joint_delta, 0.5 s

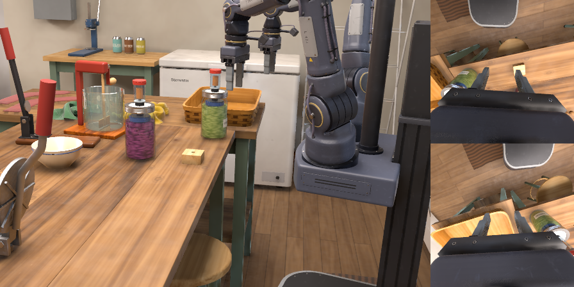R joints -54 7 -57 103 -15 72 1, 383 -278 232, 0 0 -100, 0 100 0, 54. L joints -36 15 -8 102 -16 73 31, 380 96 236, 0 0 -100, 6 100 0, 58. Torso joints 453. Base. Camera -172 1571 530, 37 -88 -29, -92 -39 3

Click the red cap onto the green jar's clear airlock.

R500500500500499500501500 L520482484513496495498500 B500500500
